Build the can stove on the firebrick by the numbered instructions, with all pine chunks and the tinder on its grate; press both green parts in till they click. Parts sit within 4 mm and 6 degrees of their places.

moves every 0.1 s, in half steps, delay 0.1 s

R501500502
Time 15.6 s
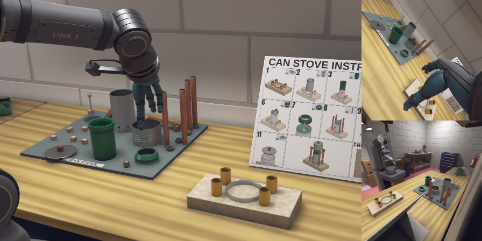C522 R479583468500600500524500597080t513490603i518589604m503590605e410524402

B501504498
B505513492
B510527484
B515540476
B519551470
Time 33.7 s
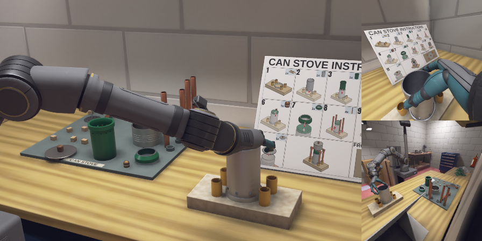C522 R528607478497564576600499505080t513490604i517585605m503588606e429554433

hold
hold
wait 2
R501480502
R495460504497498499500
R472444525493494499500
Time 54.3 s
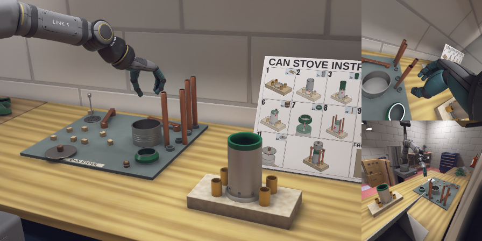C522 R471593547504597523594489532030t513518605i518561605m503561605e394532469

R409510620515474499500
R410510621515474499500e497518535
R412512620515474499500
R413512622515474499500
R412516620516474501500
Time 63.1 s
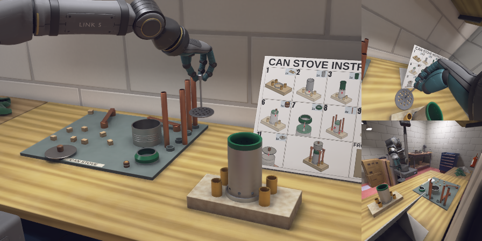C522 R508573502507595532589479542002t514531604i518544605m503548605e409533446

R596506387496506497500
R588514393
R570520415
R547526442499504498500
R527520469
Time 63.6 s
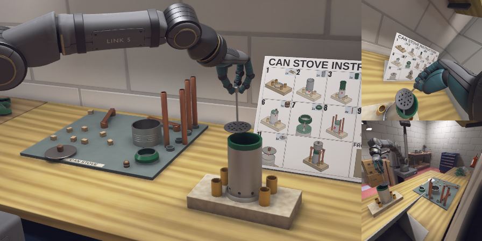C522 R525575482509595530590479539002t513531604i518544605m504548605e421543441

R512512488499502498500
R505504496
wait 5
R499500503
R498500505
hold
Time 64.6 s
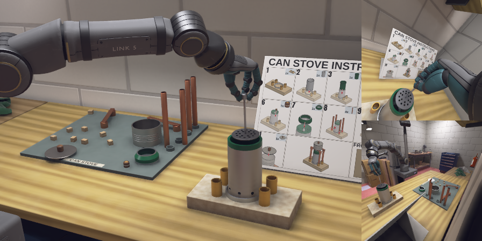C522 R528577479510595530590479539002t513531604i518544605m504548605e424546440

hold
hold
hold
R500504500499500503500
R500508500497500504500
R501512502495500504500
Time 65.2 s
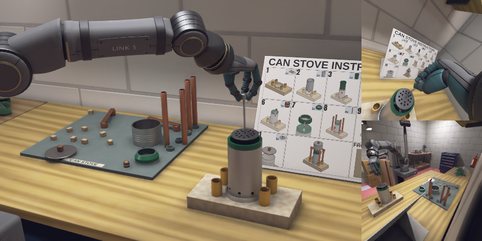C522 R527578479510595529590479539002t513531604i518544605m504548605e423545440

R501514502497500504500
R501514502
R500516500
hold
hold
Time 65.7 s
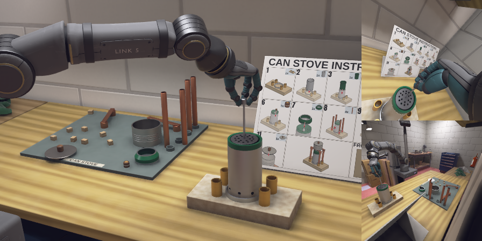C522 R527581479508596528590481539002t513531604i518544605m504548605e424546441

hold
hold
R501520502
R501542502498500501500
R502570504496500502500
R502586504
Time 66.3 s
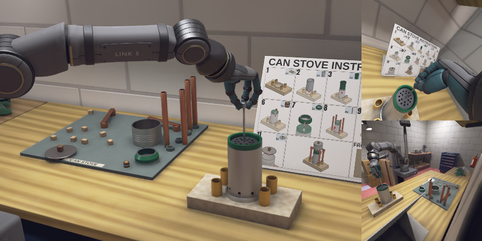C522 R527583479508596528590482539002t513531604i518544605m504548605e424546440

R501594506496500502500
R500590504496500502500
R500572504
R501552502t498507498i500498499m500494497
R501530502t499502499i500499500m500498499
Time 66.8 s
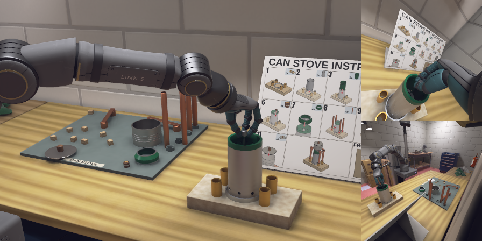C522 R528600480506596526590484539002t513531604i518544605m504548605e426549439

Rt500499500i500501500m500501500
Rt500499500i500502500m500501500
Rt500499500i500503500m500502500
Rt500498500i500503500m500502500
Rt500495500i500506500m500504500
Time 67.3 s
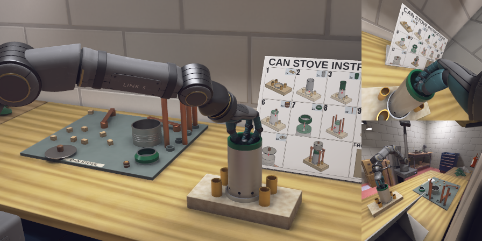C522 R528604480506596525590484539006t513529604i518546605m503550606e427550439

Rt500496500i500507500
Rt500498500m500502500
Rm500501500
hold
Rt499499500
hold
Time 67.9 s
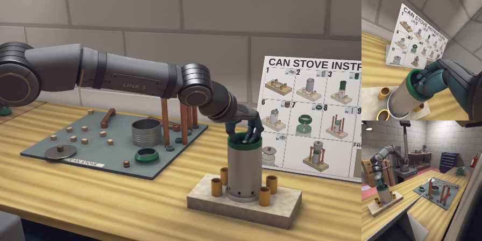C522 R528604480506597525590484539014t513526604i518553605m503552605e427550439

Rm500502500
hold
Rt500498500
Rt500498501
R500498500m500503501
R500484500t500498501
R497470504
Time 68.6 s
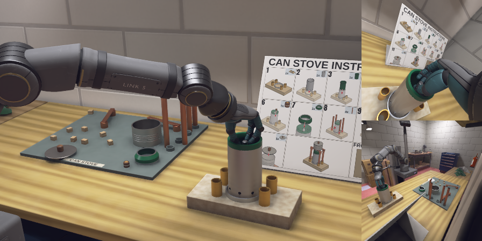C522 R528604480506597525590484539015t512526605i518553605m503553605e427550439

R486454522498494501500
R473450546496490502500t500500499m500499500
R459468571496484500500
R449498587496482500500
R448526590496482500500
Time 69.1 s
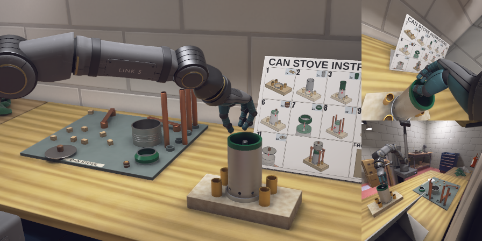C522 R524597486505597524588485544016t512525604i518553605m503554605e425547441

R450542584496484502500
R460540568496488502500t500501500
R471530550498490501500
R482518531
hold
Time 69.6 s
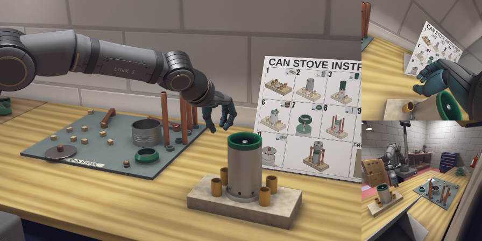C522 R515603500502597522584486553015t512525604i518553605m503554605e423545445

hold
hold
hold
B500501500
B500509500
B501524500
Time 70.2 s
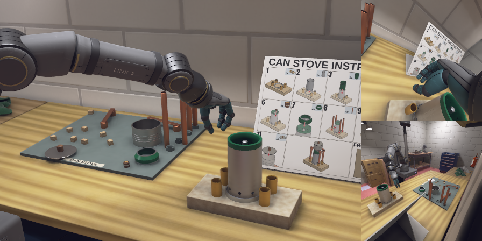C522 R515604501502597522583486553015t512526604i518553605m503554605e423545446

B502541500
B502552500
B502556500
B502552499
B502541499
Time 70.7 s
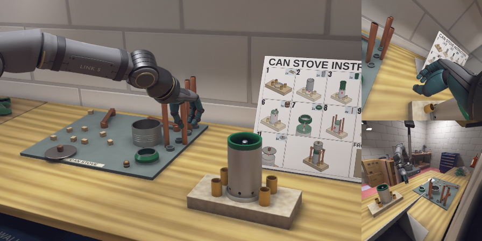C522 R495604512502597522583486553015t512526604i518553605m503554605e406545455

B501524500
hold
hold
hold
hold
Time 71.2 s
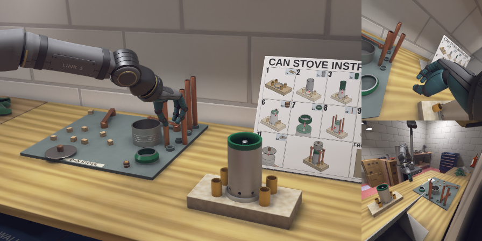C522 R488604516502597522583486553015t512526604i518553605m503554605e396545460

hold
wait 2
Rt503501501i500504501
Rt517507500i502523501m500513504
Rt536521491i506547492m500540502
Rt540535478i509557478m501563488
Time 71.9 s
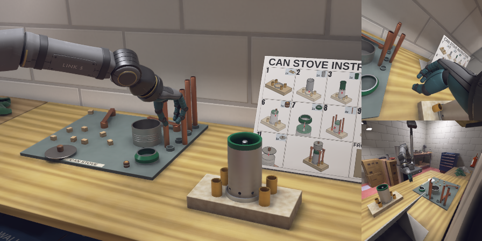C522 R488604516502597522583486553019t518527605i518561607m503557607e396545460

Rt526541470i509545473m501557479
Ri506525479m501538476
Rt502514487m501518483
Rt499506496
Rt499502498
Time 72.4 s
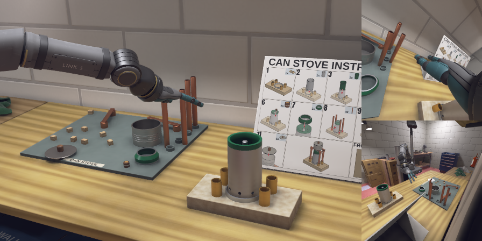C522 R488604516502597522583486553041t558571575i529621580m504629586e396545460

R493498508500498500500t499502499
R478492519497496499500i500501498
R457490539496492497500i499497503m500496505
R432492562494488496500i499493508m500490510
R413498582493484495500i499493507m500491510
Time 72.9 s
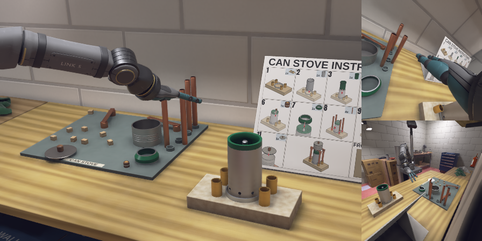C522 R485603518502598522582486555039t558574573i529620582m505631583e395543461

R402504596491482495500i499495504m500490509
R399508604491482495500i499495503m500485511
R400512610491482495500i499496502m500485510
R405516615492480493500i499495502m500493504
R411518619494480492500i499495502m500495503
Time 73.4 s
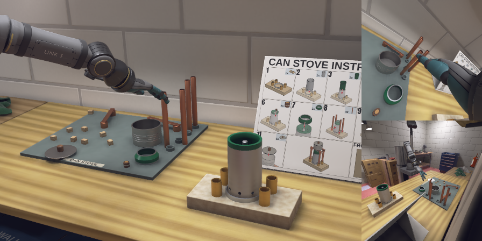C522 R468604535503599517575487564023t558574573i527607594m505611601e387537467

R417520622494478492500i500500498m500499500
R422522624494480492500i500499500m500497501
R427524629495478489500t499501499i500495503m500495502
R432524631497478488500t498502499i499493504m500492504
R436522633498478487500t501500500i500496502m500501500
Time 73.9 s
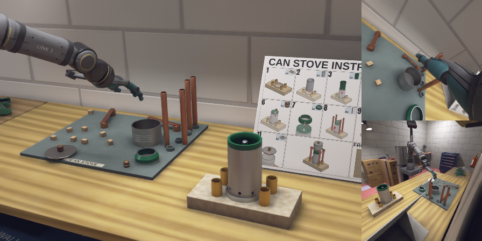C522 R452608558507599513565486575017t557574573i526603596m505605603e382538479

R438522634498478487500t501499500m500503499
R438522634498478487500
R438522634500478487500
R437524632502478486500
R434528630505478487500
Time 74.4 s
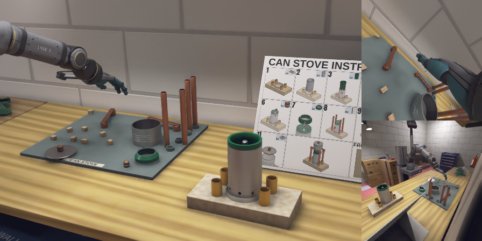C522 R440612584513598513552483584015t557574573i526599598m505605604e380546494

R429536625505478487500
R425542621506478486500
R422550615506476486500
R419556608508476485500
R419564599509478487500
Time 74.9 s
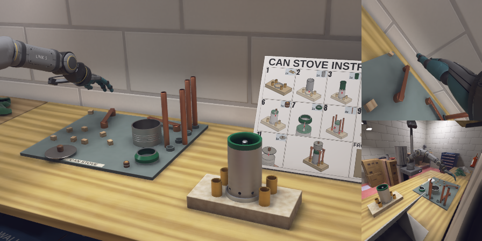C522 R427619609519597517537476590016t558574573i526599598m505605604e376559508

R421568589509478487500
R430568572510480489500
R449562551506484490500
R467546529505490493500
R486528513
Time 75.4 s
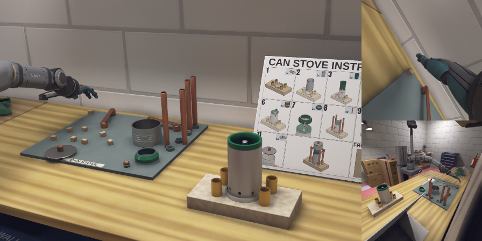C522 R412632626524594525522469593016t558574573i526599598m505605604e371577517

hold
hold
hold
hold
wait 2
R500498500
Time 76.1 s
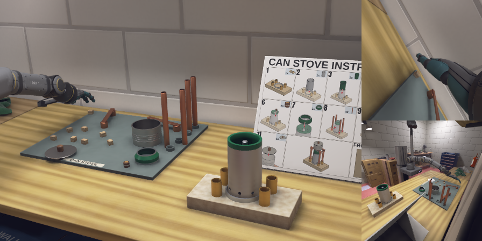C522 R410635628526593527520468593016t558574573i526599598m505605604e370581518

R500502500
R502518499
R501536497
R502546495
R502546490498498501500
R499530476491500500500
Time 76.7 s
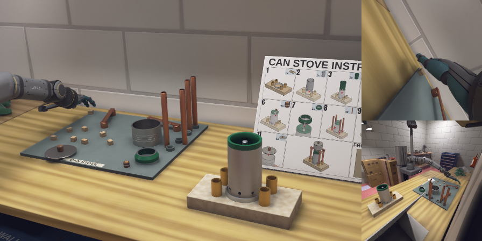C522 R411641627526593527520468593016t558574573i526599598m505605604e371583518

R501510460487500500500
R500494445479502499500
R500488436478502500500
R501486433477502498500
R501486433477502498500
